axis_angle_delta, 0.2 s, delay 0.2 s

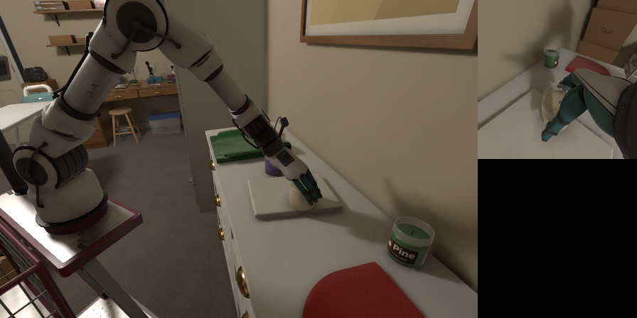R 678 -624 84, 36 -22 -91, -54 -84 0, 96, tips 15 -12 123, 21 104 125, 4 106 125, -13 107 122. Camera 74 -806 497, 73 50 -46, 54 -84 -5

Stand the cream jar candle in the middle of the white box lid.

position: 0.0 0.0 -0.1; gripper: 8.6; thumb: 0.0 1.3 0.1; index: 0.0 -0.1 0.0; middle: 0.0 -1.2 0.0; ring: 0.0 -1.2 0.0
